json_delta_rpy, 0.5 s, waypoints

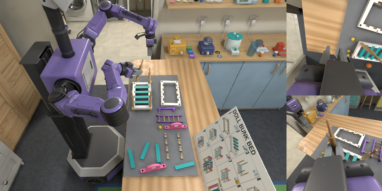R 408 60 231, 70 50 -51, 57 -82 -1, 15. L 481 320 190, 0 -1 -100, 1 -100 1, 29. Base. Camera 434 -801 926, 0 69 -72, 100 -1 -1

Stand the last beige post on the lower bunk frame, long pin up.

{"right": {"position": {"x": -40.7, "y": 90.2, "z": -63.4}, "rotation": {"roll": 10.3, "pitch": -15.5, "yaw": 7.5}, "grip": 0.00}, "left": {"position": {"x": 0.2, "y": 0.1, "z": -0.1}}}
